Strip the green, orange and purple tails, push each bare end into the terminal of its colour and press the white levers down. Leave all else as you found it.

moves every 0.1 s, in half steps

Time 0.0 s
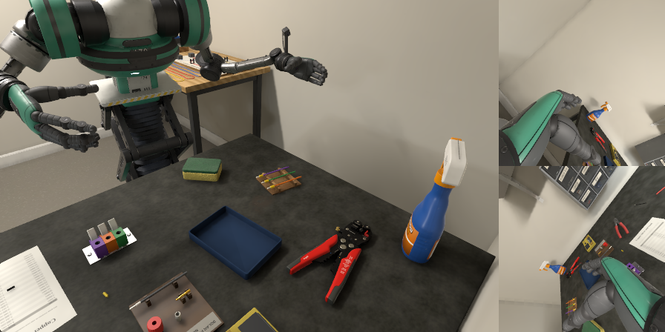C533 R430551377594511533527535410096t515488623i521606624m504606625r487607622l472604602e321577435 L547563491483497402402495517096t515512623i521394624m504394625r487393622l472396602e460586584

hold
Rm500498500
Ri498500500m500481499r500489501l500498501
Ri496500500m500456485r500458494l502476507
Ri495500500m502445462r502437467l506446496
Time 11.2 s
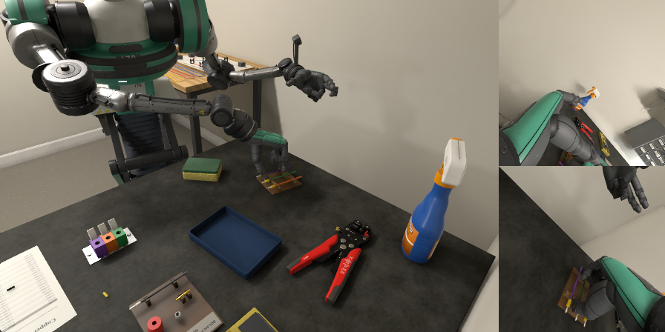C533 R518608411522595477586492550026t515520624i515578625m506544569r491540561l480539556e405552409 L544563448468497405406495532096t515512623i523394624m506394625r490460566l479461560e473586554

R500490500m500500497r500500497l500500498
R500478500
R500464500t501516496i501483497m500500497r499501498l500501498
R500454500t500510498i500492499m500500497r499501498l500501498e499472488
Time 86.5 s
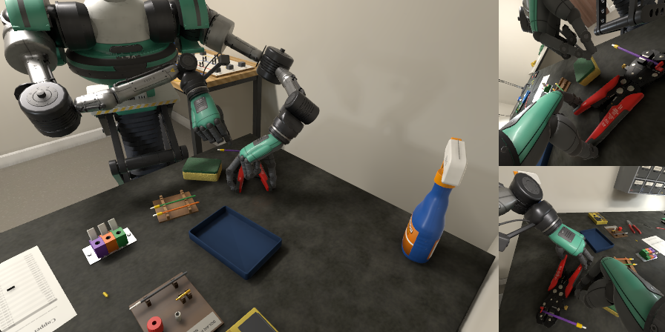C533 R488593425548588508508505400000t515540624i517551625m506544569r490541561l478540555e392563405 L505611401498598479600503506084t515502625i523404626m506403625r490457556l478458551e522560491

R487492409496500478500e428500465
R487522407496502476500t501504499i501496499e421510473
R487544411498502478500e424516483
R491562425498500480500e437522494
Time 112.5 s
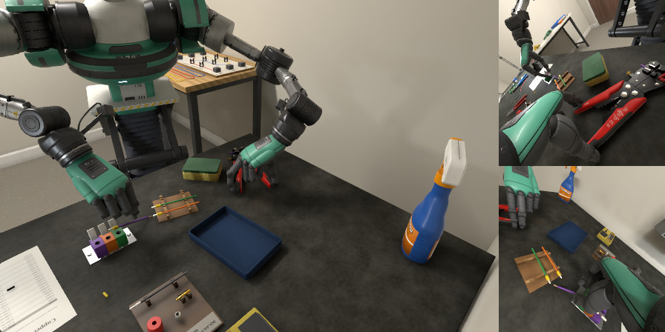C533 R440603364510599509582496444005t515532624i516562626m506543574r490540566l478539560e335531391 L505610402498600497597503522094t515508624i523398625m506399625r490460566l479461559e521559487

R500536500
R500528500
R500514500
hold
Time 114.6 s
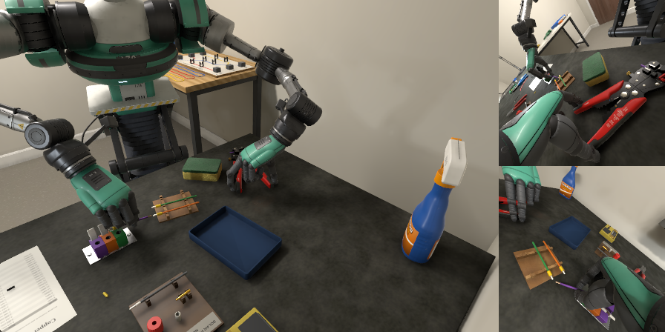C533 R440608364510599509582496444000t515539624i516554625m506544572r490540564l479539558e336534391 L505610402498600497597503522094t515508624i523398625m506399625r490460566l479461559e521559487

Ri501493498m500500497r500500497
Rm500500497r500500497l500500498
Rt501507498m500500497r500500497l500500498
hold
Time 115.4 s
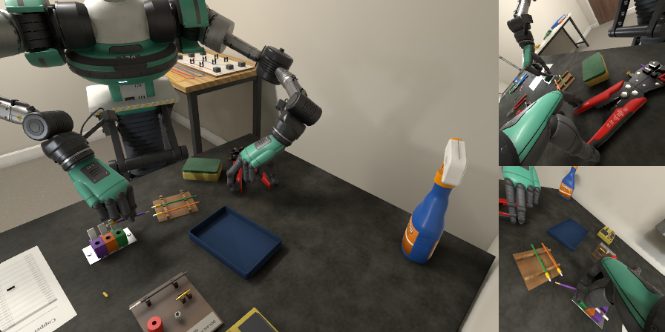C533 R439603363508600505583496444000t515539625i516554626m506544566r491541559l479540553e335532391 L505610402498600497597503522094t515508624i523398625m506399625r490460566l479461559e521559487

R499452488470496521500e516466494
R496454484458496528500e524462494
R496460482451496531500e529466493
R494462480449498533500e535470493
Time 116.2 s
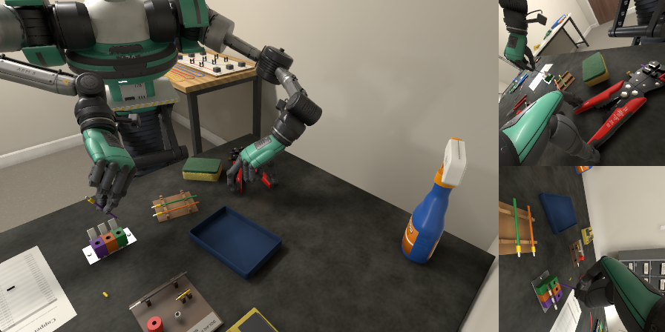C533 R436589355472581448586497449000t515539625i516554626m506545565r490541558l478541553e347521388 L505610402498600497597503522094t515508624i523398625m506399625r490460566l479461559e521559487

R485496489451496533500
R487498489455498530500e550494497
R489500491464498524500
R491498493473498517500
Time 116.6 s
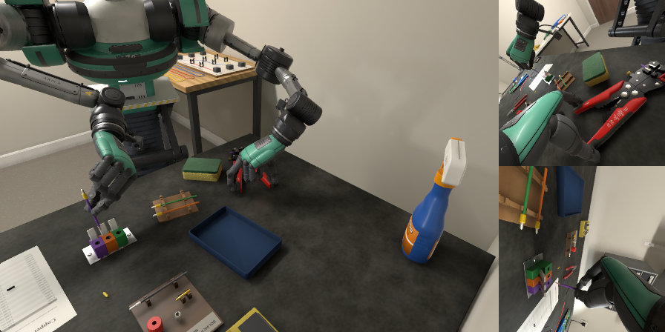C533 R432587351459551425588500452000t515539625i516554626m506545565r490541558l478541553e356520388 L505610401498600497597503522094t515508624i523398625m506399625r490460566l479461559e521559487

R494500497485498509500i501495499
Rt501506498i500496499m500500501r500500501l500500501
Rm500499502
Rt501505498i501494498l501499501
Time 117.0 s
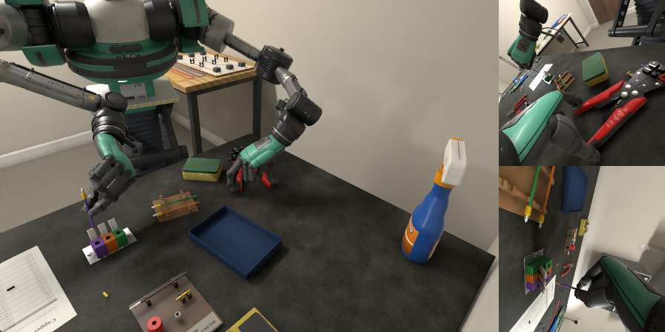C533 R432587351458547422588500452000t515540624i516555626m506544567r490541559l478541554e357521388 L505610402498600497597503522094t515508624i523398625m506399625r490460566l479461559e521559487

Rr500500501l501499501
hold
hold
R498508498497502494500
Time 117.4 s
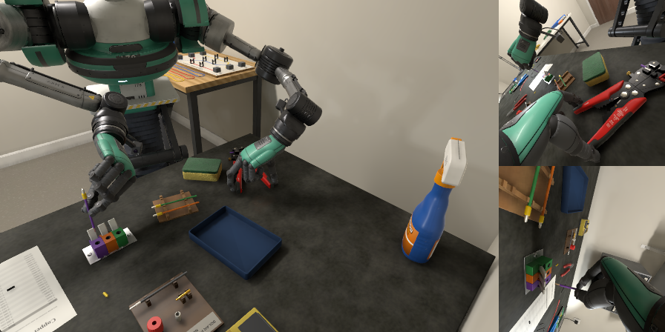C533 R432587351458547422588500452000t515540624i516554626m506544567r490541560l479540555e358521388 L505610402498600497597503522094t515508624i523398625m506399625r490460566l479461559e521559487

R496514496495502488500
R493518495493502489500
R496518496495502490500
R498520496
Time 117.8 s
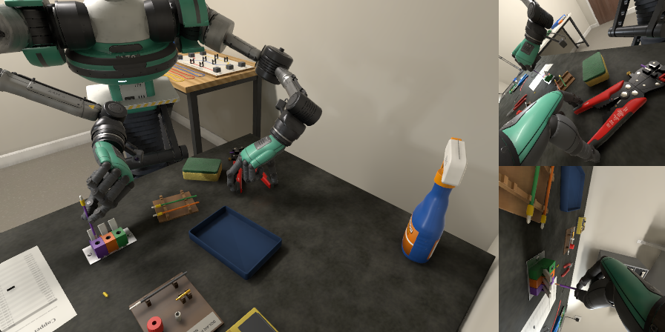C533 R431591350460547421587491451000t515540624i516554626m506544567r490541560l479540555e357524387 L505610402498600497597503522094t515508624i523398625m506399625r490460566l479461559e521559487

R500520500498500498500
R500520500
R500518500
hold
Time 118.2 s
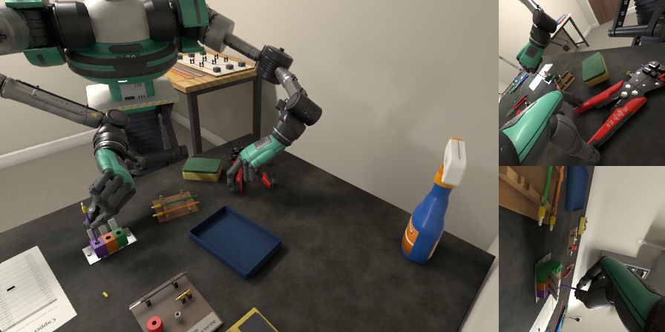C533 R431595349460546421587490451000t515541624i517553626m506544567r490541560l479540555e358527387 L505610402498600497597503522094t515508624i523398625m506399625r490460566l479461559e521559487

hold
Rt500502500m500500501
hold
Rt500504499i500495498r500500501
Rt501510496i502489496r500500501
R500500500t501512496i502488496m500500499r500500499
R500506500t501512496i502487495e506498499
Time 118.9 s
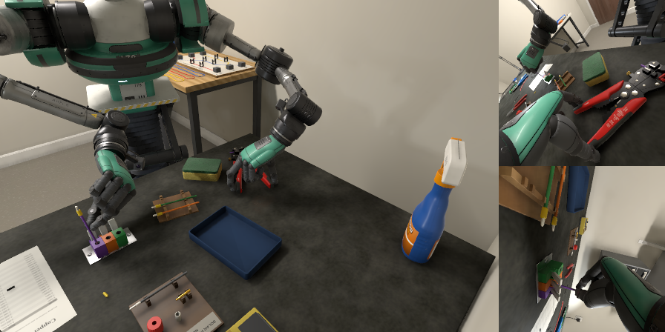C533 R431595349461547421587490451000t515542624i517552626m506544568r490541560l479540555e358527387 L505610402498600497597503522094t515508624i523398625m506399625r490460566l479461559e521559487

R500512502t501509497i501490496m500500497r500501498l500501498
R500516502t501502499i501497499r500501498
R498516500m500501499r500501499
R498514500m500500501r500500501l500500501
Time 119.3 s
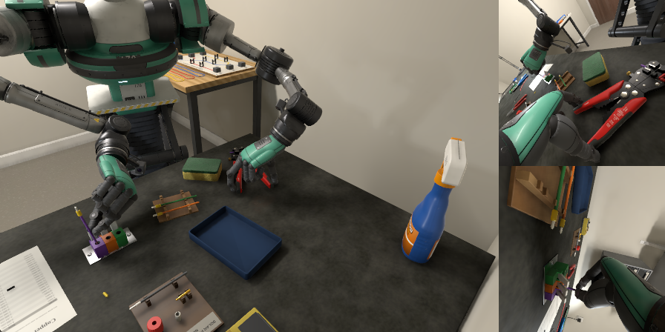C533 R431598350461546421587491451000t515541624i517551625m506544565r490542558l478541553e359528387 L505610402498600497597503522094t515508624i523398625m506399625r490460566l479461559e521559487

R500512500m500500502e494516499
R500510500t501507498i501493498m500500502r500499502l501499502
Rt502517493i503483492r500500501l501499501
Rt503521491i504478489m500500499r500500499l500500499
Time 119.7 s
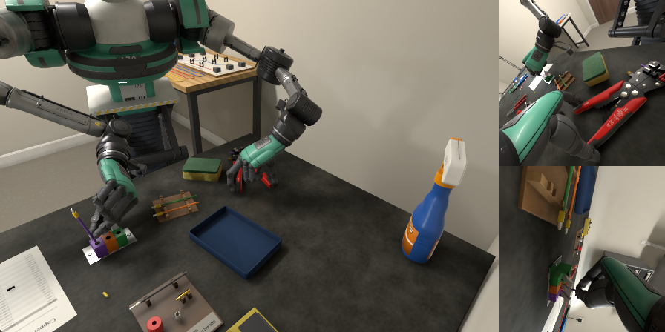C533 R431600349461547421587491451000t514542624i517551625m506544568r490541560l479540555e359531387 L505610401498600497597503522094t515508624i523398625m506399625r490460566l479461559e521560487

Rt503522490m500500498r500501498
Rt504523490i504477489m500500497r500501497l500501498
Rt505524489i505477488m500501498l500501498
R502498504t505525489i505475487m500501498r500501498
R507498509
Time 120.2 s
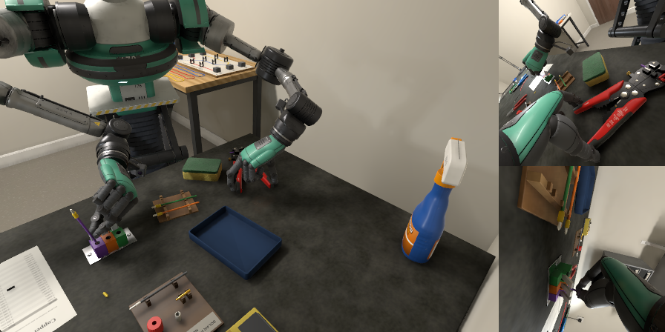C533 R431600350461547421587491451000t513543623i517550625m506545564r490542557l478541552e359531387 L505610402498600497597503522094t515508624i523398625m506399625r490460566l479461559e521560487

R509498513m500500499l500500499
R507500511m500500499
R505500508t505516493i504483492m500501497r499501498l500501498
Rt504507497i502492497
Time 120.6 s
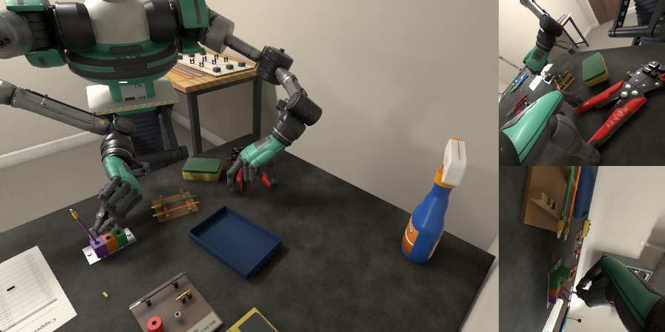C533 R433600352461546421587490451000t512543623i517551625m506545562r490543556l478542551e361531387 L505610402498600497597503522094t515508624i523398625m506399625r490460566l479461559e521560487

Rt503500499i501499499
Rm500499502r500499501l501499502
Rm500498504r500498503l501499503
Rt501502499i501498500m500498505r500498504l501499504
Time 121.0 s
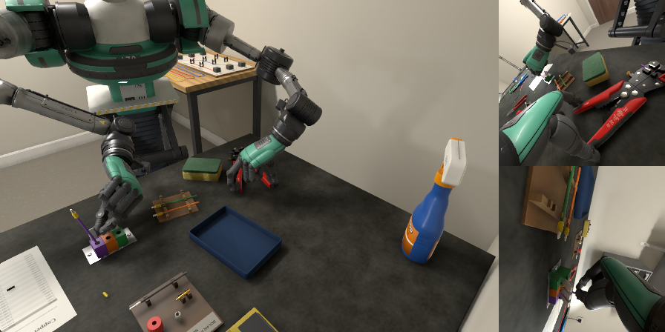C533 R433600352461546421587490451000t514541623i517552625m506545563r490543556l478541551e361531387 L505610402498600497597503522094t515508624i523398625m506399625r490460566l479461559e521560487

Rm500499504r500499503l501499503
Rm500500503
R498496498504500498500r500500501
R494486497514500495500t501498500i499502500m500500503r500500502l500500502
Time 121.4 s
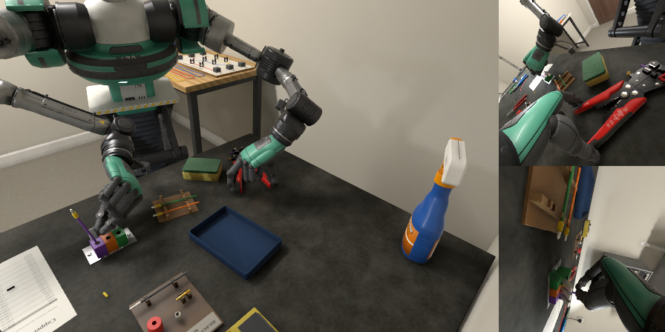C533 R433600352461547421587491451000t514541623i518552626m506544567r490542560l479540554e360531387 L505610402498600497597503522094t515508624i523398625m506399625r490460566l479461559e521560487

R491478493521498492500t501493501i499508501m500500505
R489474491525498492500t500490501i498511500m500500506r500500502
R489476491523498492500t500492501r500500502l500500502
R491482489516498494500t500496500r500500502
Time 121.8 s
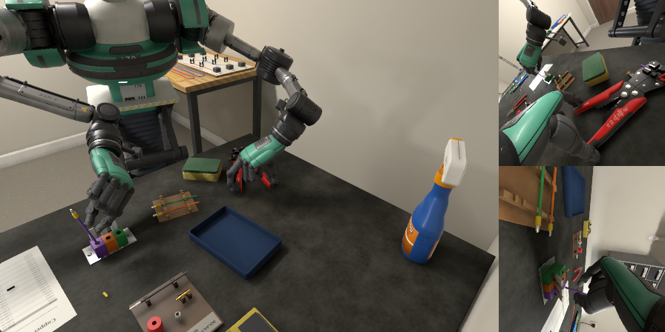C533 R431596350465561429587494451006t514532624i517561626m506544574r490542562l478540556e351527387 L505610402498600497597503522094t515508624i523398625m506399625r490460566l479461559e521560487

R491492485508500497500i499501500r500500502l500500502
R490498483t500501500r500500502
R492500485
R495500490r500499501l501499501e496492500
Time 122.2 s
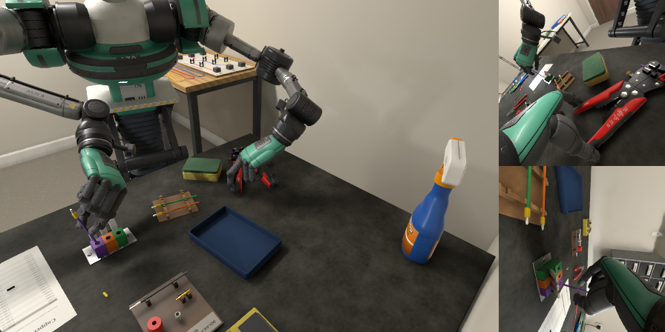C533 R429595347465564431587494451007t514531624i516563626m506544574r490542565l478540558e348526388 L505610402498600497597503522094t515508624i523398625m506399625r490460566l479461559e521560487

Rt501500500r500499501
hold
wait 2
Rt500501500r500500501
hold
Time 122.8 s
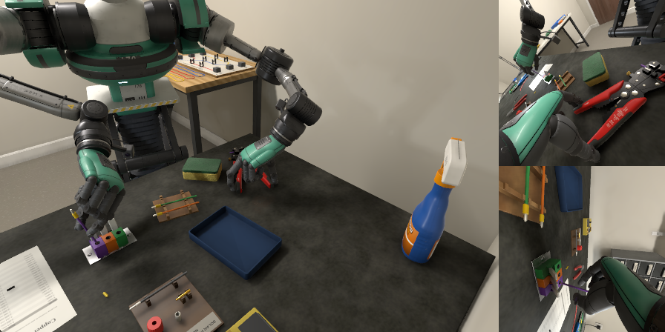C533 R429595347465564431587494451006t515532624i516563626m506544574r490541566l479539559e348525388 L505610402498600497597503522094t515508624i523398625m506399625r490460566l479461559e521560487

R500498502500500504500
R502498502499500506500i500498500
R504498502499500506500t500503500i501495500
R502500502
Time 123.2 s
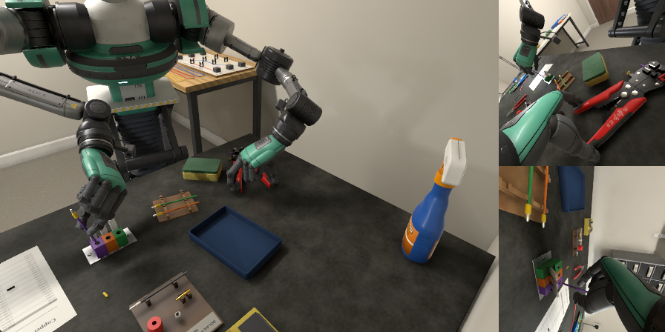C533 R429595347463562431587497451003t515534624i516559626m506544574r490541566l479539559e350525388 L505610402498600497597503522094t515508624i523398625m506399625r490460566l479461559e521560487

Rt500503500i501495500
Rt500503500i500495500
Rt500503501i500494500
Rt500503500
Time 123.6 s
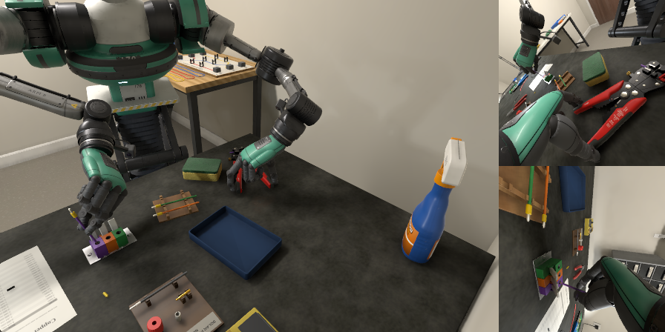C533 R429595347463562431587497451000t515537625i516554626m506544574r490541566l479539559e350525388 L505610402498600497597503522094t515508624i523398625m506399625r490460566l479461559e521560487

Rt499504500
Rt501508497i502490496m500500499r500500499
Rt502518492i504480491m500500497r500500497l500500498
Rt503527487i505471485
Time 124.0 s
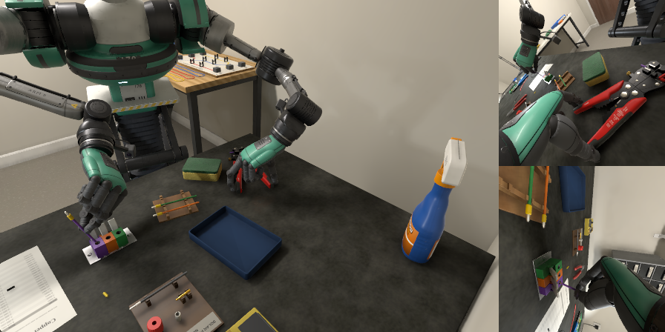C533 R429595347463562431587497451000t515541623i517548624m506544572r490541564l479539558e350525388 L505610402498600497597503522094t515508624i523398625m506399625r490460566l479461559e521560487

Ri505475487m500500497r500500497l501500497
Rt502516493i503483492m500500497r500500497
R502500502494500505500t503510497i502489496m500500497r500500497l501501498
R507502505489500509500t503504499i501494498m500500497r500500497l500500498
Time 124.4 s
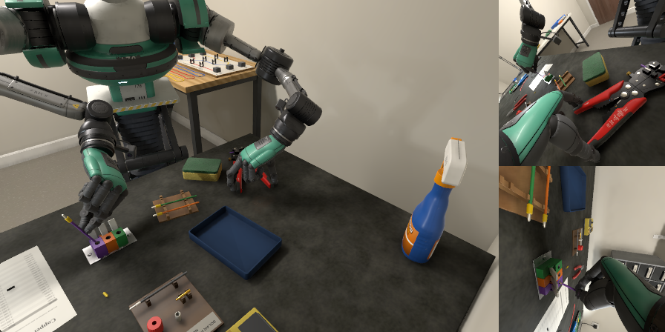C533 R429595347463561430587497451000t513541623i518549625m506544569r490540561l479540555e351525388 L505610402498600497597503522094t515508624i523398625m506399625r490460566l479461559e521560487

R509504511483500514500t502505498i500493497m500500497r500500497l500500498
R509506513481500514500t502509498r500501498l500501498
R507508509485500511500t502513497i501492497l500501499
R505510506491500507500t503515496i502492497
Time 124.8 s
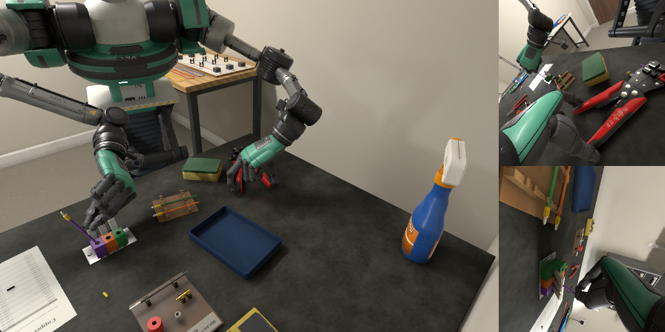C533 R431596349457549424587500451000t513538625i518547624m506544566r490541559l479541553e357527387 L505610402498600497597503522094t515508624i523398625m506399625r490460566l479461559e521560487

R502512502494500505500t502510498i500496499m500500501r500501501l500500501
R500516502t502507498i499498499m500500503r500500502l500499502
R500518500t502505499i499499500m500500504r500500503l500499503
R498518500t502503499i500502500m500500504r500499504l501499503
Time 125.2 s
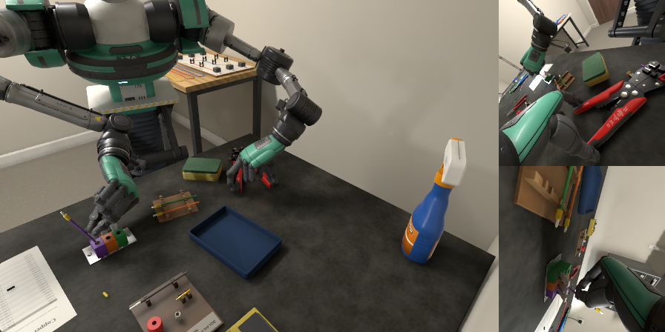C533 R431599349457547423587500451000t513539625i517550625m506544569r490541561l478540556e360529387 L505610402498600497597503522094t515508624i523398625m506399625r490460566l479461559e521560487

Ri500501500m500500504r500499504l501499503
R500504502t502506498i501496499m500500501r500500501l500500501
Rm500500499r500500499l500501499
R500500500m500500497r500501498
